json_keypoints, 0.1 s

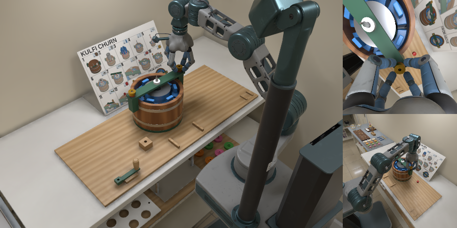R 564 -59 218, 0 0 -100, 30 -95 0, 34, tips 0 -26 157, 27 0 157, 0 27 157, -27 0 157. Base. Camera -372 686 1039, 59 -44 -68, -60 -80 0
{"arm": {"points": [563.7, -58.4, 338.4, 556.2, -33.1, 218.3, 572.3, -84.2, 218.5], "thumb": [0.0, -25.6, 156.6], "index": [26.7, 0.0, 157.0], "middle": [0.0, 26.9, 156.9], "ring": [-26.6, 0.0, 156.9]}, "base": [0.0, 0.0, 0.000]}

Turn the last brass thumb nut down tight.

{"arm": {"points": [563.3, -58.6, 336.7, 543.0, -39.6, 216.6, 584.5, -77.7, 216.8], "thumb": [0.0, -27.0, 156.9], "index": [27.0, 0.0, 157.0], "middle": [0.0, 27.9, 156.8], "ring": [-27.7, 0.0, 156.9]}}
